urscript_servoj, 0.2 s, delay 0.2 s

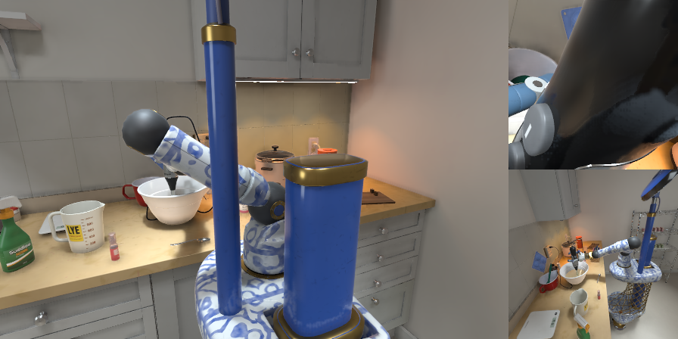R joints -92 53 -80 129 10 -33 135, 612 169 258, 99 -1 -11, -1 -100 0, 66, tips 0 -39 143, 36 24 143, -35 22 142. Torso joints 580. Base. Camera -542 294 497, 89 -38 -25, -39 -92 -1
servoj([-1.6012, 0.9281, -1.4042, 2.2451, 0.1800, -0.5805, 2.3619])
rq_move(136)
set_thumb([0.000, -0.039, 0.143])
set_index([0.036, 0.024, 0.143])
set_middle([-0.035, 0.022, 0.142])
set_torso([0.580])
set_base([0.000, 0.000, 0.0000])

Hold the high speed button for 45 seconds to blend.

servoj([-1.6945, 1.3019, -1.5599, 2.0946, 0.5533, -0.0684, 2.3503])
rq_move(138)
set_index([0.036, 0.023, 0.144])
set_middle([-0.035, 0.021, 0.144])
set_base([0.000, 0.000, 0.0001])
